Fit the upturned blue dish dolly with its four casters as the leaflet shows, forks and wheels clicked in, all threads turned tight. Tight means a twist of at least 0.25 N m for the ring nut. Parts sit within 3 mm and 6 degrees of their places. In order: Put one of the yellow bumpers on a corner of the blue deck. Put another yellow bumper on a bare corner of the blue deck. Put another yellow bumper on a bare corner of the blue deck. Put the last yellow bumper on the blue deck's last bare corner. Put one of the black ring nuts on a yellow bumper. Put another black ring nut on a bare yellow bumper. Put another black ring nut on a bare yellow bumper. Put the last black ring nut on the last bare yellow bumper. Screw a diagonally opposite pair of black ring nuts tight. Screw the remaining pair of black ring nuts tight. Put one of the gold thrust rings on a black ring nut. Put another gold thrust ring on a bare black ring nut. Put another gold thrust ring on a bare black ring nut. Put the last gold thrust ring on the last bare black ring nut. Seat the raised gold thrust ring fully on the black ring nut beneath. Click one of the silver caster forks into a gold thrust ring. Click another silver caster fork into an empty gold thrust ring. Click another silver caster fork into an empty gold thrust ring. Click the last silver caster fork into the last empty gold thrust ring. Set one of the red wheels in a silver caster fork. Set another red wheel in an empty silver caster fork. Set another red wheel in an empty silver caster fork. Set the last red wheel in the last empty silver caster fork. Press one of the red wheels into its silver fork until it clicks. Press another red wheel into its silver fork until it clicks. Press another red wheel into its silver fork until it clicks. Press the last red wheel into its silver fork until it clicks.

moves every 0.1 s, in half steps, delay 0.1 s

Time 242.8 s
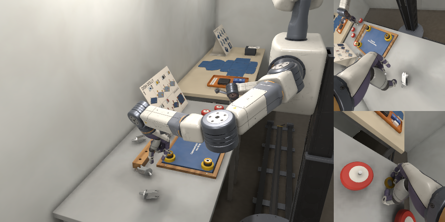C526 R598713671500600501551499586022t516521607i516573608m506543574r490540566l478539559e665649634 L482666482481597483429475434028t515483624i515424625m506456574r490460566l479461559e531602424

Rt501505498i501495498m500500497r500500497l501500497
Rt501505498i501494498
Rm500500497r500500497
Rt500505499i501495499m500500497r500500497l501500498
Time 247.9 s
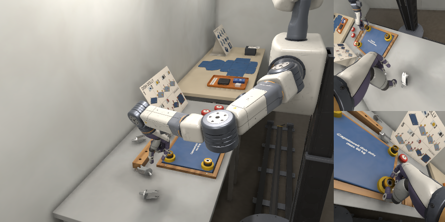C526 R564700587499600500414499551018t517525606i517571607m506545563r490542556l478542551e650658628 L482666482481597483429475434028t515483624i515424625m506456574r490460566l479461559e531603424

Rt500499500i500501500r500499500
Rt500496500i500504500r500499500
Rt499494500i499505500
Rt499493500i499506500m500499505r500500503l501498502
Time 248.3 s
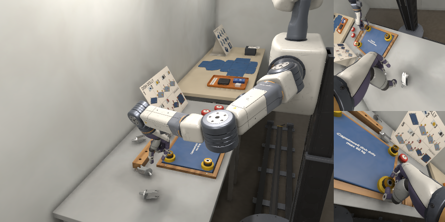C526 R564700587499600500414499551020t517524606i517572607m506545563r490542556l478542551e650658628 L482666482481597483429475434028t515483624i515424625m506456574r490460566l479461559e531603424

Rt499496500i499503500m500498507r500499504l500499503
Ri500501500m500499508r500499508l501498506
Rm500500506r500499506
Rm500500505l500500503
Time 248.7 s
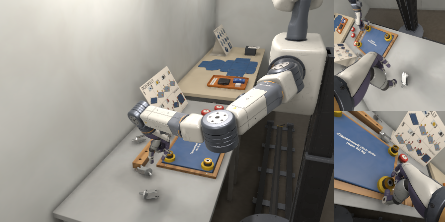C526 R564700587499600500414499551028t516518606i516577607m506544569r490541560l478540554e650658628 L482666482481597483429475434028t515483624i515424625m506456574r490460566l479461559e531603424

R498494500500498500500r500500502l500500502
R492468503500490500500r500500502l500500502
R479438508500478500500e472478537
R456414518500452500500e453456569
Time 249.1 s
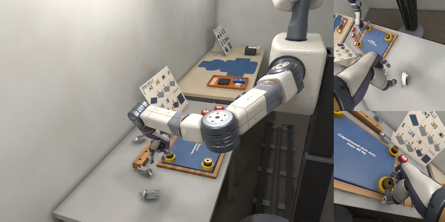C526 R564698587499600500413499549027t516518606i516577607m506543574r490540565l478540558e650658629 L482666482481597483429475434028t515483624i515424625m506456574r490460566l479461559e531603424

R435406527500430500500e438432592
R420414532500414498500
R418432532498410498500
R420454532498410498500
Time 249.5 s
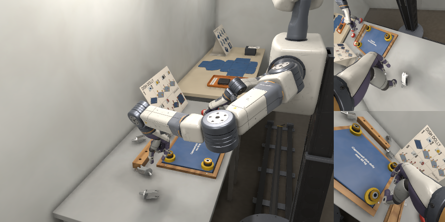C526 R551680592500600501400500504027t516518606i516577607m506544574r490540566l478540559e636643647 L482666482482597483429475434028t515483624i515424625m506456574r490460566l479461559e531603424

R420472532498412500500
R422498530498416502500
R424522530498420502500
R429540527498426502500
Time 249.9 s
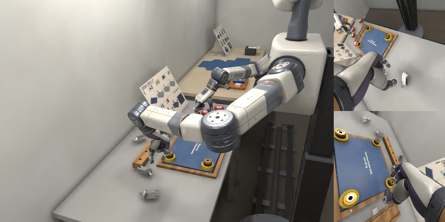C526 R538676597501600501411501455027t516518606i516577607m506544574r490540566l478540559e627634654 L482666482481597483429475434028t515483624i515424625m506456574r490460566l479461559e531603424

R437550526498434502500
R444556520498438502500
R450558519500444500500
R458554514500454502500
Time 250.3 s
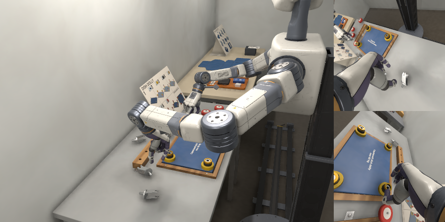C526 R526685603501600500439500421027t516518606i516577607m506544574r490540566l478540559e614633651 L482666482481597483429475434028t515483624i515424625m506456574r490460566l479461559e531603424

R469552511500466502500
R483548506500480500500
R494542503502490500500
R500534502
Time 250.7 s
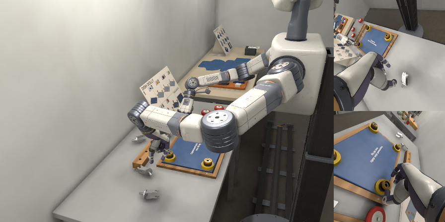C526 R519695605501600499460499408027t516518606i516577607m506544574r490540566l478540559e604636645 L482666482481597483429475434028t515483624i515424625m506456574r490460566l479461559e531603424

R502524500
R500512500
R500506500
hold
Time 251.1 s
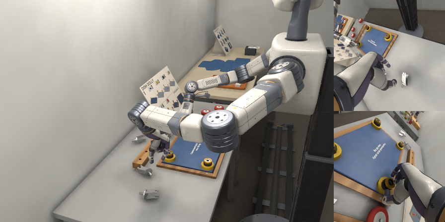C526 R519700605500600500462500408027t516518606i516577607m506544574r490540566l478540559e604638643 L482666482481597483429475434028t515483624i515424625m506456574r490460566l479461559e531603424

hold
hold
Rt501512500i501488500
hold
Rt501504500i500499500
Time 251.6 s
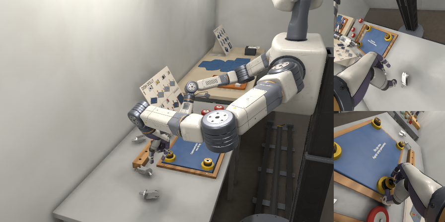C526 R519700605500600500462500408025t516519607i516575608m506544574r490540566l478540559e604638643 L482666482481597483429475434028t515483624i515424625m506456574r490460566l479461559e531603424

Rt500500499i500501499m500500498r500500498l501500499
Rt500501498i500499498m500500497r500500497l501500497
Rm500500497
Rt501504499i501495499m500500497r500500497
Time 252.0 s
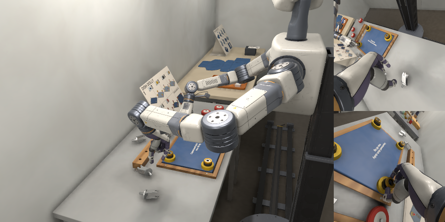C526 R519700605500600500461500408019t516524606i517571607m506544572r490540565l479540558e604638643 L482666482481597483429475434028t515483624i515424625m506456574r490460566l479461559e531603424

Rm500500497r500500497l500500498
Rm500500497l500500498
Rt500505499m500500497r500500497l500500498
Ri500496499m500500497r500500497l501501498
